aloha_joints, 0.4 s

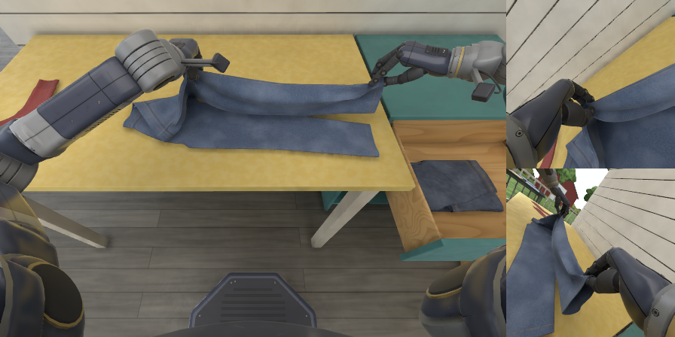R joints 61 73 -65 61 126 -74 -71, 584 -304 942, 27 46 -85, 42 74 53, 0, tips 16 45 124, 22 53 126, 5 50 126, -12 47 122, -28 49 110. L joints 40 76 -75 103 31 -76 58, 597 139 947, 34 0 -94, -94 1 -34, 0, tips 15 -49 120, 23 -60 126, 4 -56 125, -13 -51 122, -28 -53 109. Torso joints 466. Base. Head 0 58. Camera 103 -1 1313, 53 0 -85, 0 -100 0
[0.700, 1.329, -1.305, 1.800, 0.548, -1.322, 1.006, 0.00, 0.015, -0.049, 0.120, 0.023, -0.060, 0.126, 0.004, -0.056, 0.125, -0.013, -0.051, 0.122, -0.028, -0.053, 0.109, 1.072, 1.266, -1.131, 1.059, 2.196, -1.296, -1.234, 0.00, 0.016, 0.045, 0.124, 0.022, 0.053, 0.126, 0.005, 0.050, 0.126, -0.012, 0.047, 0.122, -0.028, 0.049, 0.110, 0.466, 0.000, 0.000, 0.000, 0.000, 1.012]

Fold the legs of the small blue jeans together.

[0.694, 1.328, -1.307, 1.787, 0.538, -1.310, 1.005, 0.00, 0.021, -0.079, 0.101, 0.019, -0.033, 0.114, 0.005, -0.045, 0.119, -0.013, -0.051, 0.122, -0.028, -0.053, 0.109, 1.069, 1.265, -1.145, 1.052, 2.199, -1.269, -1.234, 0.00, 0.021, 0.085, 0.098, 0.018, 0.025, 0.112, 0.005, 0.036, 0.118, -0.012, 0.048, 0.122, -0.028, 0.049, 0.110, 0.467, 0.000, 0.000, 0.000, -0.002, 1.011]
